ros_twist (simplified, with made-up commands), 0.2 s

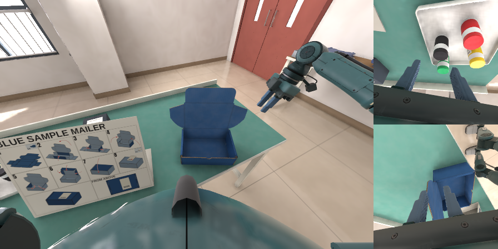R 533 -315 236, -2 33 -94, -100 3 3, 30. L 314 731 120, 48 8 -87, -14 99 1, 57. Base. Head 0 46. Camera 110 0 565, 70 0 -72, 0 -100 0

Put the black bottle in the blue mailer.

right_twist: {linear: {x: 0.000, y: 0.000, z: 0.000}, angular: {x: 0.00, y: 0.00, z: 0.00}}
right_gripper: {position: 0.030}
left_twist: {linear: {x: 0.085, y: 0.044, z: -0.111}, angular: {x: 0.00, y: 0.00, z: 0.00}}
left_gripper: {position: 0.057}
cmd_vel: {linear: {x: 0.000, y: 0.000}, angular: {z: 0.00}}
head: {pan: 0.00, tilt: 0.00}
